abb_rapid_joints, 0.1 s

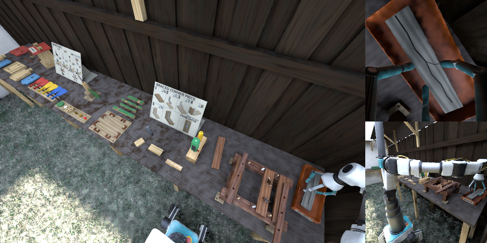R joints 92 51 -80 38 -96 90 -35, 684 -537 41, 0 0 -100, -93 -37 0, 60, tips 0 -34 199, 37 20 200, -30 16 199. Torso joints 245. Base. Camera 160 25 988, 49 29 -82, 50 -87 -1
MoveAbsJ [91.8,51.1,-80.3,37.6,-96.3,89.9,-35.4], vmax, fine, tool0;
g_MoveTo 60.4;
Set_thumb [0.0,-34.1,199.1];
Set_index [36.7,20.3,200.1];
Set_middle [-29.8,15.9,199.0];
Set_torso [245.4];
Set_base [0.0,0.0,0.0];

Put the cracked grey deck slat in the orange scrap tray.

MoveAbsJ [89.8,51.0,-80.1,37.4,-96.0,87.8,-35.5], vmax, fine, tool0;
g_MoveTo 45.7;
Set_thumb [0.0,-33.1,199.1];
Set_index [27.7,15.3,199.1];
Set_middle [-26.8,17.9,199.0];
Set_base [0.1,0.1,0.0];
